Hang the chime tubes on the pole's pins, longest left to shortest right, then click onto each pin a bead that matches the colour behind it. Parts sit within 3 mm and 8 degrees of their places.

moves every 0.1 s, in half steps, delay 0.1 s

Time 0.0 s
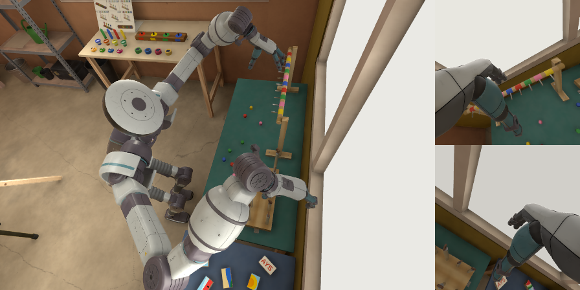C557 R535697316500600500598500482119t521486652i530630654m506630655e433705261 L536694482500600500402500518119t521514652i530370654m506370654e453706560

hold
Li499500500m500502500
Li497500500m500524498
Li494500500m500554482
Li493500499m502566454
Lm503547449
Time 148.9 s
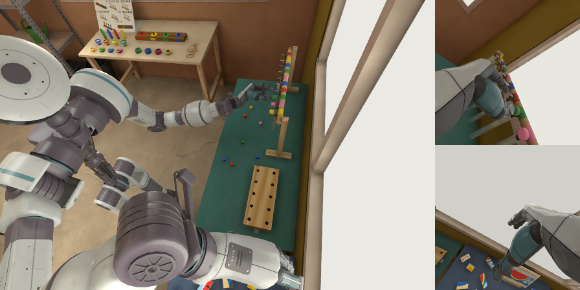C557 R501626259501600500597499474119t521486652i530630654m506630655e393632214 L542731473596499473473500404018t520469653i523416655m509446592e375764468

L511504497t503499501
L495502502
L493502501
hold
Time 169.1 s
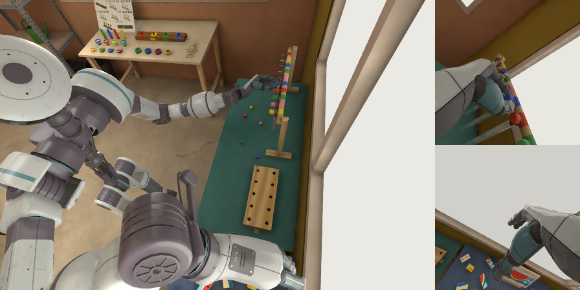C557 R502627259500600500596500474119t521486652i530630654m506630655e393632214 L551731489597501475475500403008t523462653i524423655m509444578e381759477

Li500499500
L499500502t500506500i499495500m500500501
L495500504t499505500i499495500m500501507
L482500508t499504500i499496500m500502509
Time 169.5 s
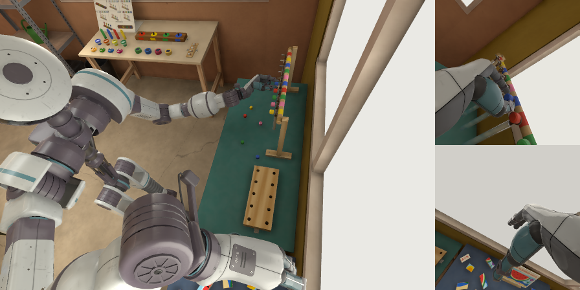C557 R502627259500600500596500474119t521486652i530630654m506630655e393632214 L551731488597502475475500403011t523464653i524420655m509444578e382759477

L468500512m500502509
L473500524t499501500m500500507
L485500535499502497500m499499504e484492521
L506502535m500500503e501490519
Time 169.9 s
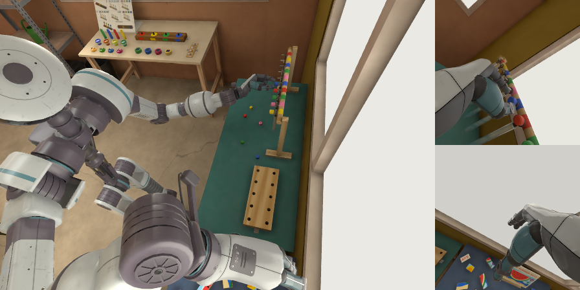C557 R502627259500600500596500474119t521486652i530630654m506630655e393632214 L546731491597502475475500403016t522468653i523416655m509447589e377759479

L516506529i500499500m500500502e512492511
L525498513e522496501
L522500501e520498497
L524504493e524502493
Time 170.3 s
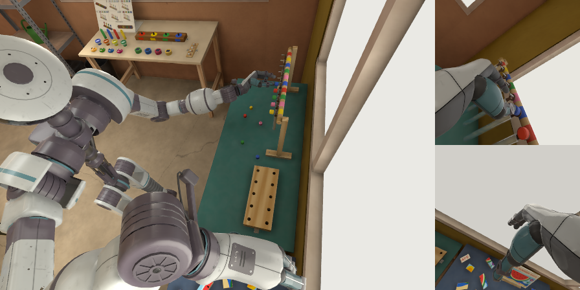C557 R502626259501600500596499474119t521486652i530630654m506630655e393632214 L548731497596500473473500404019t522470653i523415655m509446592e378757482

L530502491t499497500e527502488
Le526504487
L524504493
L510506499t502496500
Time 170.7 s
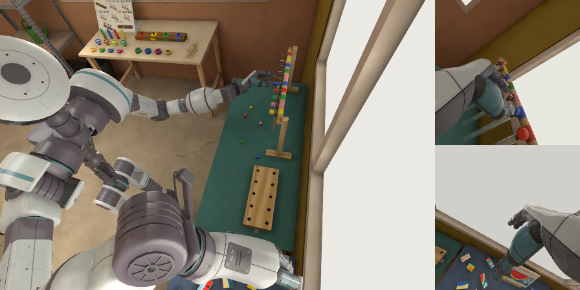C557 R501626259501600500597499474119t521486652i530630654m506630655e393632214 L548731497596500472472500404019t520470653i523415655m509446592e379756483

L497504501
L495504502
hold
hold
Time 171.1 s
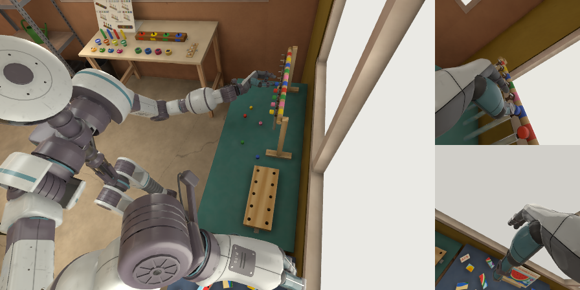C557 R502627258500600500596500474119t521486652i530630654m506630655e393633214 L548731496596500472472500404017t522468653i523415655m509446592e378757482

L500500500
Lt500501500
hold
Lt499503500i499499500
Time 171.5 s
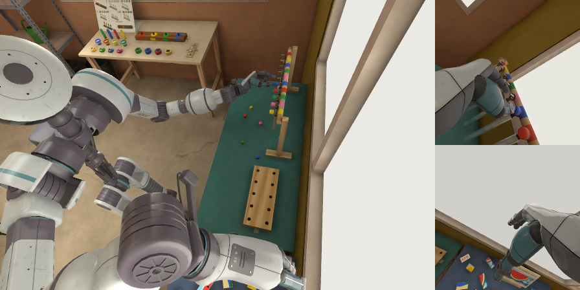C557 R502627259500600500596500474119t521486652i530630654m506630655e393633214 L548731497596500474474500404016t522467653i523415655m509446592e378757481

L492498502501500503500
L484498505504500509500t500502500e481472547
L478498506508502523500t500501500i500499500
L479502505513504534500
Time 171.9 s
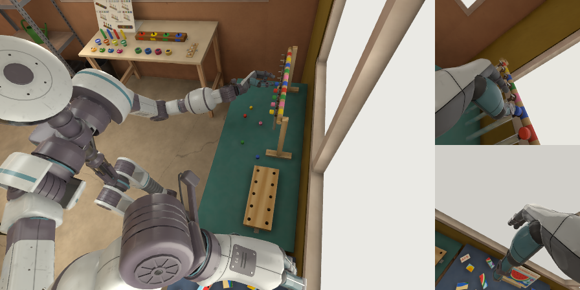C557 R502627258500600500596500474119t521486652i530630654m506630655e393633214 L546732497596503474474500403019t521470653i522414655m509446592e376755484

L482516499517506544500e495386631
L488536493518506551500e510380619
L493560487519506553500e529386598
L497578480519506553500e545402572
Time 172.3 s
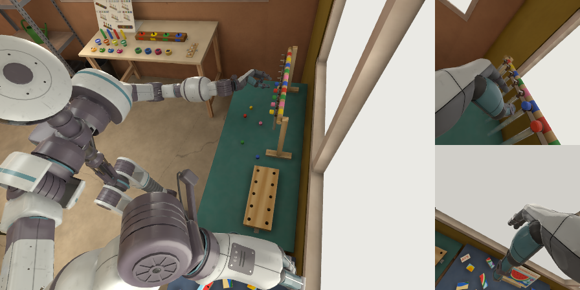C557 R502627259500600500596500474119t521486652i530630654m506630655e393633214 L542736497591532473471502404019t521470653i523414655m509446593e374736508

L498598478521506554500e555420550
L498602478521504554500e564436533
L495606479521504554500e569452515
L493610480519506553500e569472499
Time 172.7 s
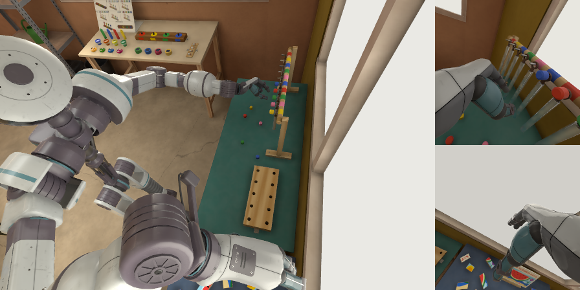C557 R502627259500600500596500474119t521486652i530630654m506630655e393633214 L541756493572565477467504406019t521470653i523414655m509446593e384720518

L491608479519506553500e570494484
L492602477519506553500e572512468
L492596473521504554500e573524458
L495586472519504553500e574530447
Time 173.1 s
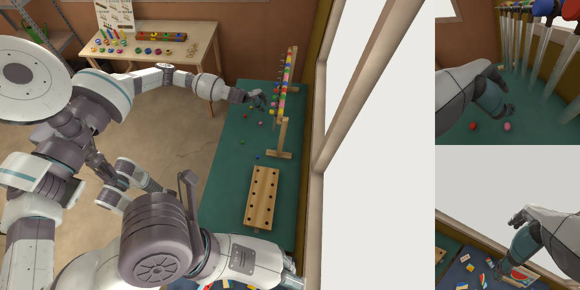C557 R502627259500600500596500474119t521486652i530630654m506630655e393633214 L537779490543589485462503407019t521470653i523414655m509446593e397718516

L491584475518504551500e570534442
L495578477516504543500e562534440
L496560482512504532500
L498544487508502523500
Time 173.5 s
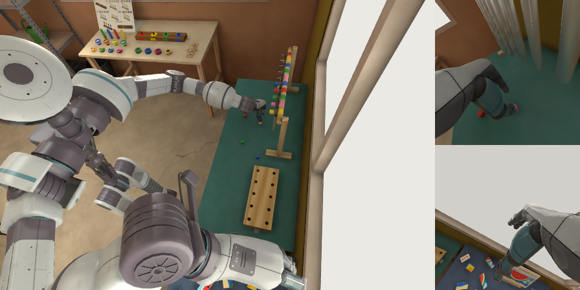C557 R502627259500600500596500474119t521486652i530630654m506630655e393633214 L535797485510599496459501409020t521470653i523414655m509446593e411725505

L497524494505500512500
hold
hold
L502498501500500500500
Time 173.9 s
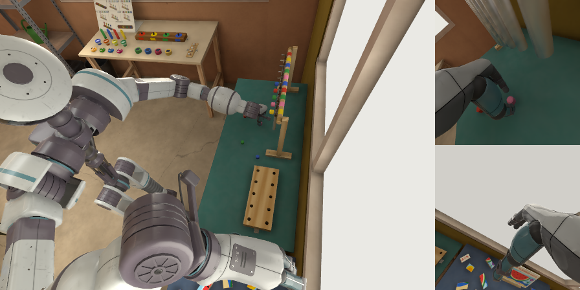C557 R502627259500600500596500474119t521486652i530630654m506630655e393632214 L534803484500600500458500409020t521470653i523414655m509446593e416728500

hold
hold
L498512504t500497500i500503500
L494522506t500495500i500505500
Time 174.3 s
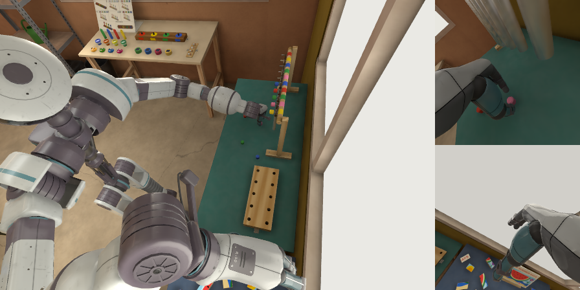C557 R502627259500600500596500474119t521486652i530630654m506630655e393632214 L534803484500600500458500409020t521470653i523414655m509446593e416727500

L494530506
L498524504t500496500i501505500
L499516502t500496500i501505500
Li501505500
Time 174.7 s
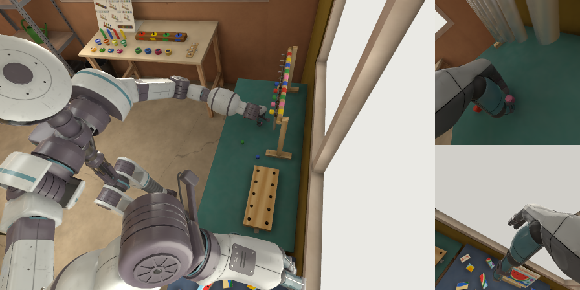C557 R502627259500600500596500474119t521486652i530630654m506630655e393632214 L534807485500600500458500409012t522465653i523419655m509446593e415729499

Lt500496500i501505500
Lt500501500i500501500
Lt500496499i500504499m500500499
L500498500t501492498i501508498m500500496
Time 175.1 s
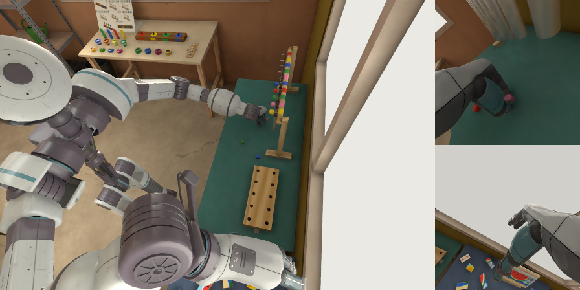C557 R502627259500600500596500474119t521486652i530630654m506630655e393632214 L533808485500600500458500409008t522463653i524423655m509446593e415729499

L500484500t501489497i501510497
L500466500498500495500m500500496
L500440504493500483500t500489497i501510497m500500496
L500420509488498471500m500500496e458464557
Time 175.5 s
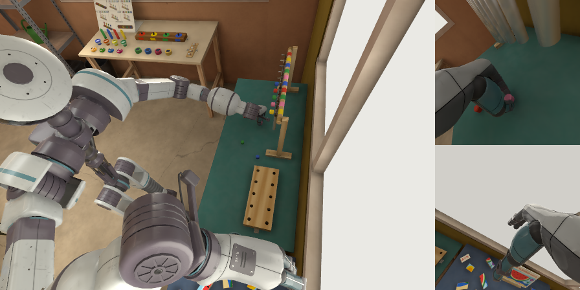C557 R502627259500600500596500474119t521486652i530630654m506630655e393632214 L534805485501600500458500409006t522461653i524424655m509446588e415728500

L507398520484496459500m500500496e447452569
L516390529481496451500t501490498m500500496e440448568
L525388541481496447500e438452560
L531392548479494446500m500500496e442460548
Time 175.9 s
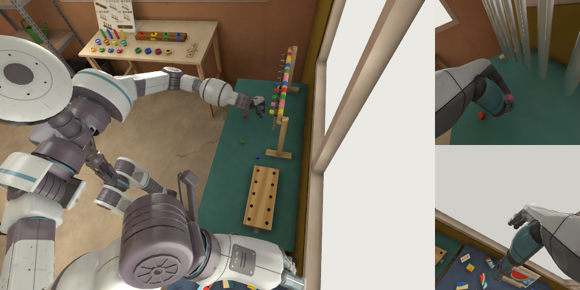C557 R502627259500600500596500474119t521486652i530630654m506630655e393633214 L536786488527596491460502408006t521461653i524424655m509446583e404720512

L528396549479494446500e440470540
L523396546479496446500
L516398543479496446500m500498499
L511406538479494446500
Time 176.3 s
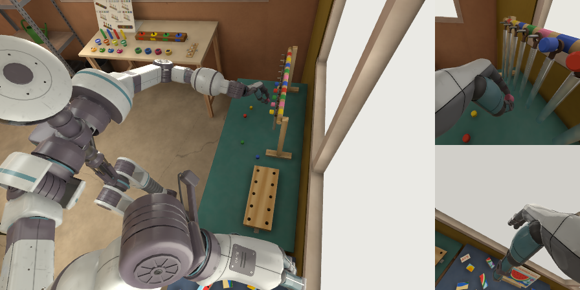C557 R502627259500600500596500474119t521486652i530630654m506630655e393633214 L543764496560578480465504406006t521461653i524424655m509446579e393713520

L506420531479494446500e435572469
L503434520480494444500e440596447
L500452512480494444500e446618419
L500462504480494444500e460636389
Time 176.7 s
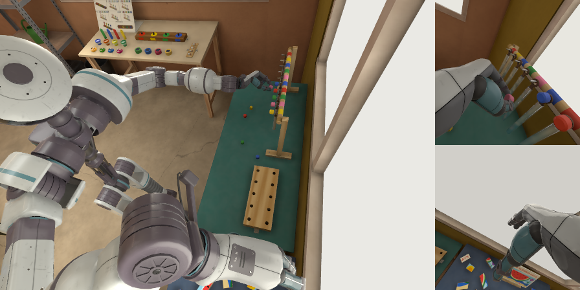C557 R502627259500600500596500474119t521486652i530630654m506630655e393633214 L546745502584548474469503405007t521461653i524424655m509444579e380724516

L503464499481494447500e480634373
L506470497482494454500e499620368
L512472495486494463500e516592383
L516474495491496475500e524562410
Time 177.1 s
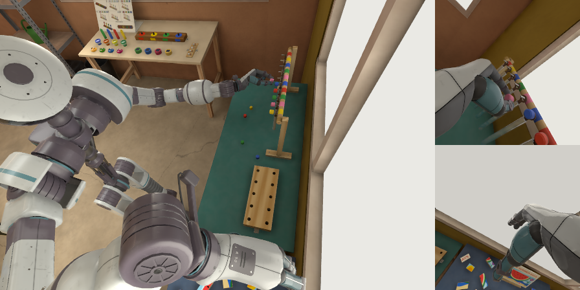C557 R502627259500600500596500474119t521486652i530630654m506630655e393633214 L546735502595513473473501404007t521461653i524424655m509444579e375747496

L511490497496498486500e516534445
Le508518473
hold
hold
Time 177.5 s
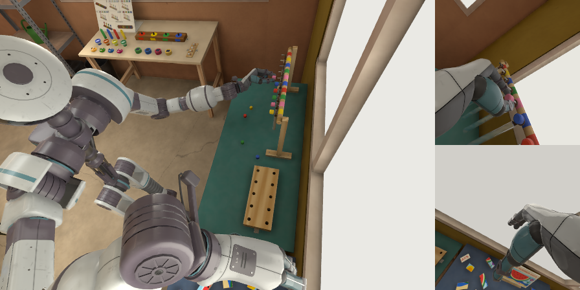C557 R502627259500600500596500474119t521486652i530630654m506630655e393632214 L549731502597500474474500403007t521461653i524424655m509444579e379755485

hold
L507500499498498499500
L514504499499498497500
L518504496
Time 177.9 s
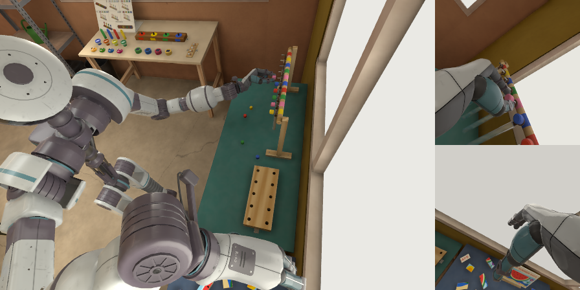C557 R502627259500600500596500474119t521486652i530630654m506630655e393633214 L549731502597500474474500403007t521461653i524424655m509444579e379756483

L518502496
L516502495
L514500496
L510500499
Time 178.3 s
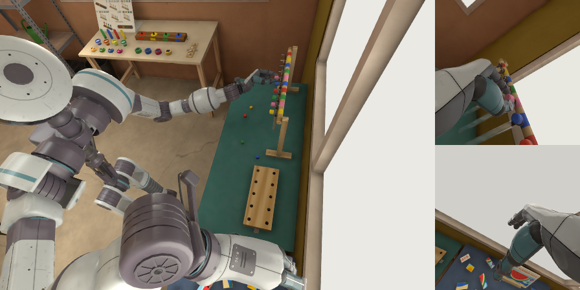C557 R502627259500600500596500474119t521486652i530630654m506630655e393633214 L553731501597499475475500403007t521461653i524424655m509444579e383757480

hold
hold
hold
Lt501495499i501505499
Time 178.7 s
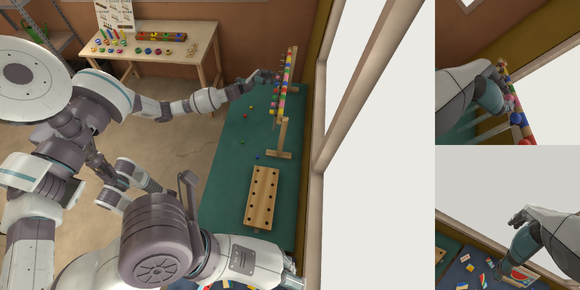C557 R502627259500600500596500474119t521486652i530630654m506630655e393633214 L554731501597499475475500403007t521461653i524424655m509444579e384757480

L503502499t499500500i500501500
Lt500501500i500499500
hold
Lt500501500i500499500
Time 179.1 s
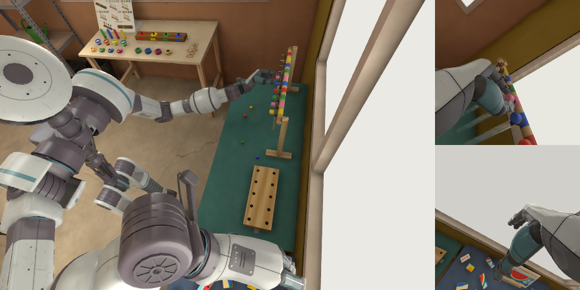C557 R502627259500600500596500474119t521486652i530630654m506630655e393633214 L554732501597499475475500403009t521463654i524423655m509444579e384757480

Li500499500
L499498502t500505500i499495500m500500501
L495498504t500506500i499493500m500499504
L482498508t500504500i499495500m500502508e482492517
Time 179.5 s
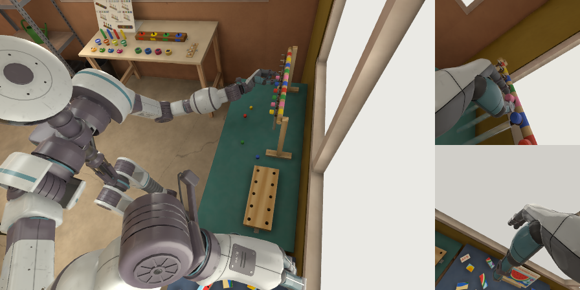C557 R502627259500600500596500474119t521486652i530630654m506630655e393633214 L554731501597499475475500403014t521466654i523420655m509444579e384757480

L468500512m500504507e468492521
L471502523m500501507e471490525
L486502534499502502500m499500506e484488525
L506500535m499498504e503484524
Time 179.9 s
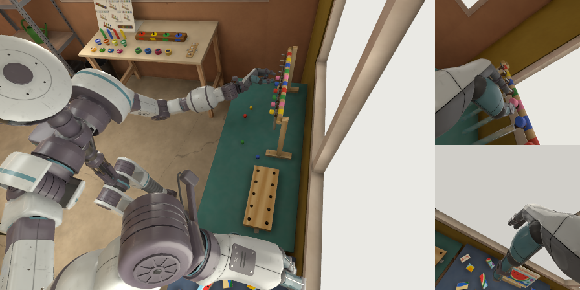C557 R502627259500600500596500474119t521486652i530630654m506630655e393633214 L549732505597499475475500403017t521469653i523416655m509446590e379755485

L517498527m500500503
L523502512
L522502501
L523500495
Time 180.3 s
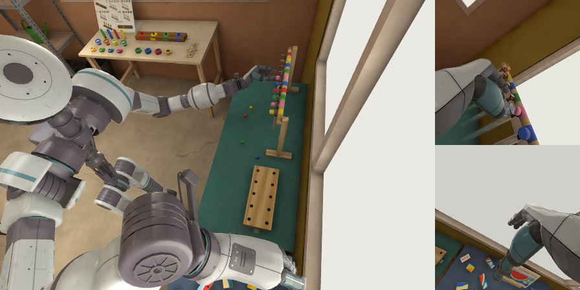C557 R502627259500600500597500474119t521486652i530630654m506630655e393632214 L551732509596499474474499404018t522469653i523416655m509446592e381753487

L527500492
L527502492t500499500
L523504492
L508504498
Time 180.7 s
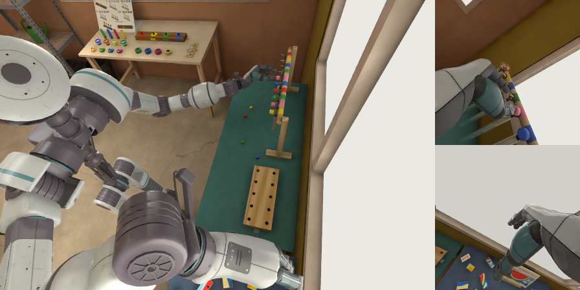C557 R501626259501600500597499474119t521486652i530630654m506630655e393632214 L552731509596499472472500404018t520469653i523416655m509446593e382753487

L493504501t501498500
L493502501
L496500500
Lt500501500e501498503
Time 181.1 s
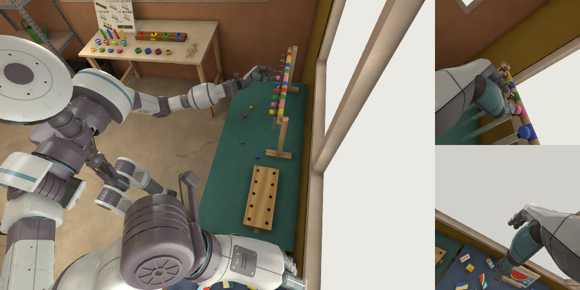C557 R502627258500600500596500474119t521486652i530630654m506630655e393633214 L551732509596500473473500404016t521467653i523416655m509446593e381753487

hold
hold
hold
hold
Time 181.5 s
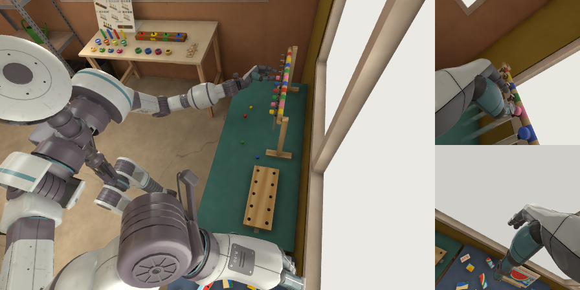C557 R502627259500600500596500474119t521486652i530630654m506630655e393632214 L551732509597500474474499403017t521468653i523416655m509446593e381753487

L484502500502500505500t500501500i500499500
L466508500505502512500t500502500i500498500
L450526484510502524500
L445546463515504535500
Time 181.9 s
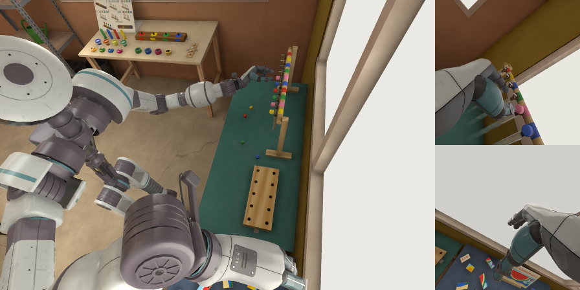C557 R502627258500600500596500474119t521486652i530630654m506630655e393633214 L547733509596506474474500404019t521470653i523415655m509446593e377751491

L444566440516504545500e454420593
L448578428518506551500
L451584423519506553500
L451582423519506553500e512428561
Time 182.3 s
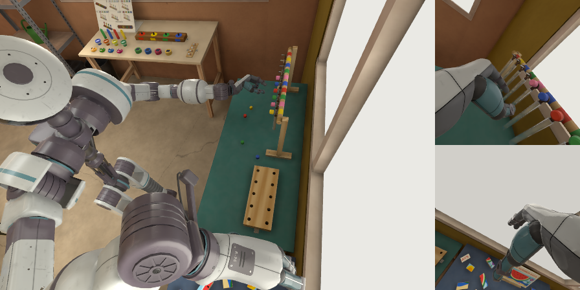C557 R502627259500600500596500474119t521486652i530630654m506630655e393633214 L535748497589537474471502404020t521470653i523414655m509446593e368738506

L448582424519506553500e528436549
L445584425521506554500e541446538
L445586425520506556500e552464521
L446584423520506556500e560480507
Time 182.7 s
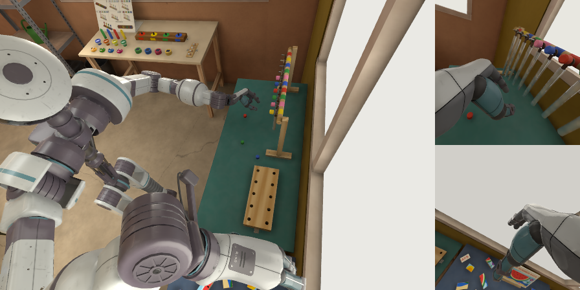C557 R502627259500600500596500474119t521486652i530630654m506630655e393632214 L524766482569569478467504406020t521470653i523414655m509446593e371727515

L451580419518506555500e567500491
L453578415519506553500e572518473
L454578409521506554500
L457574408519506553500
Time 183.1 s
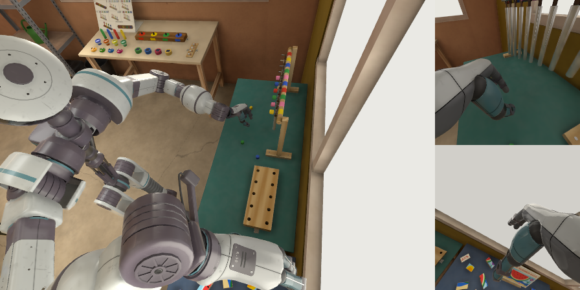C557 R502627259500600500596500474119t521486652i530630654m506630655e393633214 L512783466539591487462503407020t521470653i523414655m509446593e383727514

L463574416517506552500
L469574431515504547500
L478562452511502534500e547536446
L487546470508502523500
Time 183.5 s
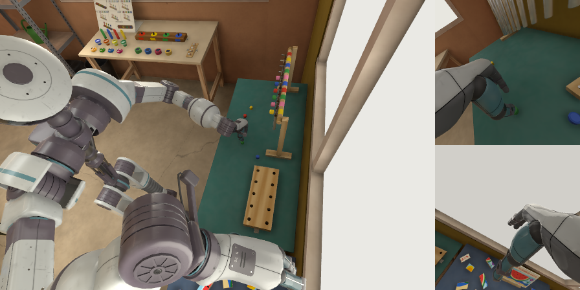C557 R502627259500600500596500474119t521486652i530630654m506630655e393632214 L503799451507600497459501409020t521470653i523414655m509446593e396737501

L495524488
hold
L498500499499500502500
L498500499
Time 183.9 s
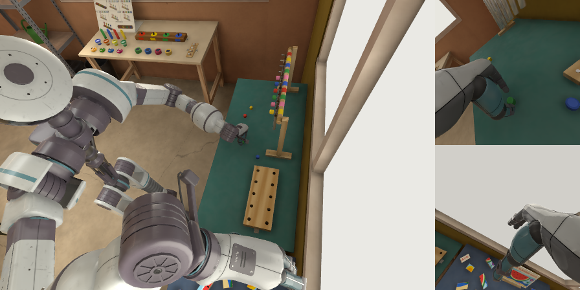C557 R502627259500600500596500474119t521486652i530630654m506630655e393633214 L502803449501600500458500409020t521470653i523414655m509446593e400740496

hold
L499506502t500496500i500505500
L495516504t500495500i500506500
L494526503t500495500i501506500
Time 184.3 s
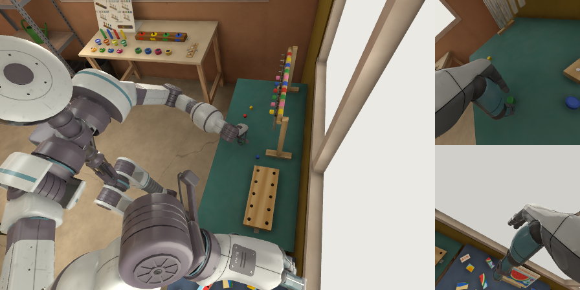C557 R502627259500600500596500474119t521486652i530630654m506630655e393633214 L502804449500600500458500409017t521468653i523416655m509446593e400740496

L496526503t500496500i501507500
L497520501t500497500i501506500
L500510500t500497500i501506500
Lt500499500
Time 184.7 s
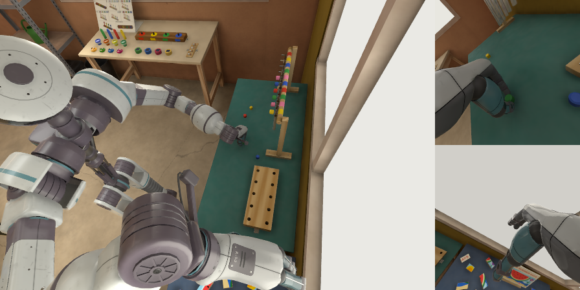C557 R502627259500600500596500474119t521486652i530630654m506630655e393633214 L501808450500600500458500409009t521464653i524424655m509446593e399741496

Lt500497499i500505498
Lt501493498i501508497m500500497
Lt501489497i501510496m500501496
L502488501i501509497m500500496
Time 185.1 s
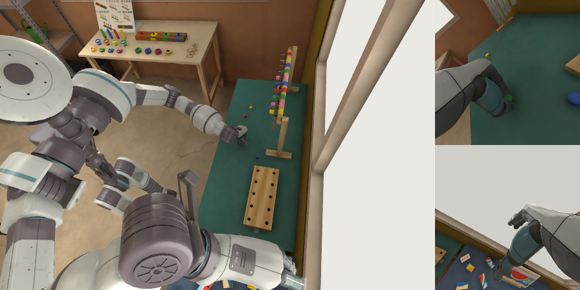C557 R502627259500600500596500474119t521486652i530630654m506630655e393633214 L501808449500600500458500409007t521464653i524426655m509446591e399741495

L503466504499500497500m500500496
L511438517495500488500m500500496e493472533
L523420542491498475500m500500496e477454556
L536410567485496460500e459442571
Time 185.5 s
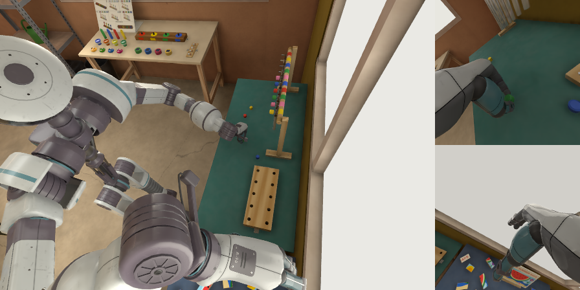C557 R502627258500600500596500474119t521486652i530630654m506630655e393633214 L503800451505600498458500409006t521463653i524426654m509446586e398739498

L545410581483494452500m500500496e442440573
L548416588480496448500e435442569
L551414587479496446500m500500496e432448559
L548418588481496447500e428462545
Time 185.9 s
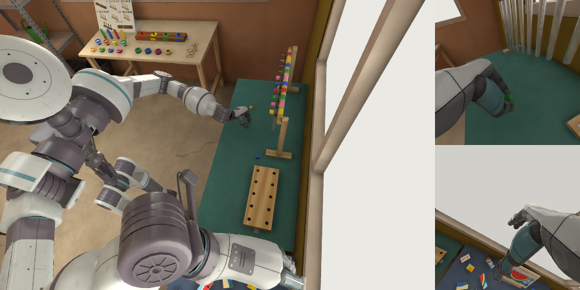C557 R502626259501600500596499474119t521486652i530630654m506630655e393632214 L513782467537592487462502408006t521463653i524426654m509446582e388728512

L548416588480494444500m500499498e428478527
L549418590479494446500e431498510
L547422589481494447500e436522492
L549424590481494447500e446540478
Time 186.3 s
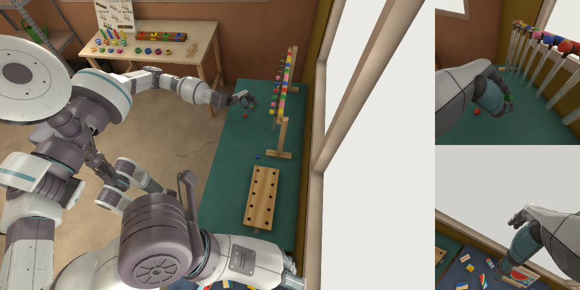C557 R502627259500600500596500474119t521486652i530630654m506630655e393632214 L524764484568570477466502406007t521463653i524426654m509445579e375722518

L550426589482494445500e459556462
L555422587480494444500e478572445
L558424582479494446500e500584429
L562430575480492448500e526592414
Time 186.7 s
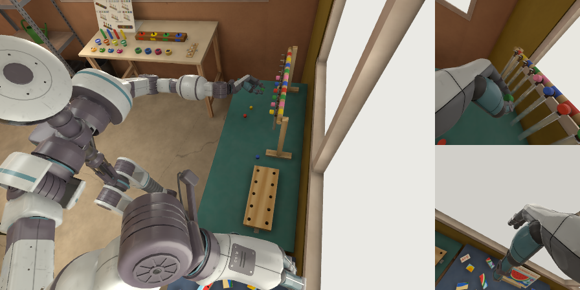C557 R502627259500600500596500474119t521486652i530630654m506630655e393632214 L536746501588538473470502405007t521463653i524426654m509445579e367730513

L568438564484492450500e551596398
L566454547486494458500
L553472529489496469500
L534488512492496482500
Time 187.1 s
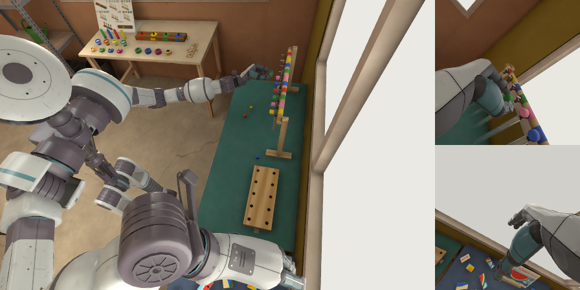C557 R502627259500600500596500474119t521486652i530630654m506630655e393632214 L548733513596507473473501404007t521463653i524426654m509445579e376745498

L516496504496496491500
hold
hold
hold
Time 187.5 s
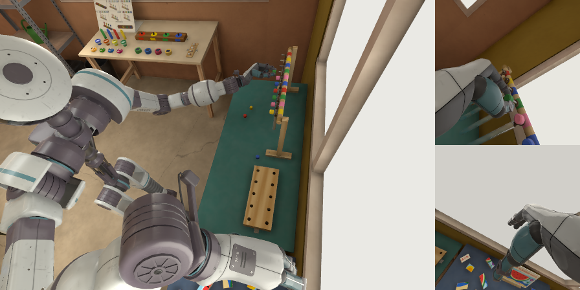C557 R502627259500600500596500474119t521486652i530630654m506630655e393632214 L551731514597500474474500403007t521463653i524426654m509445579e381751489

L512500500499502502500
L522500498501504503500
L526498498
L523500496
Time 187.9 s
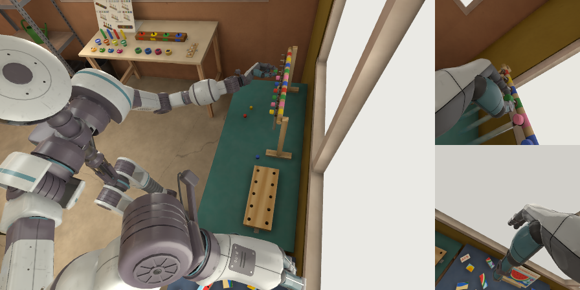C557 R502627259500600500596500474119t521486652i530630654m506630655e393632214 L554731514596501473473500404007t521463653i524426654m509445579e383750491

L519500494
L517500493
hold
hold
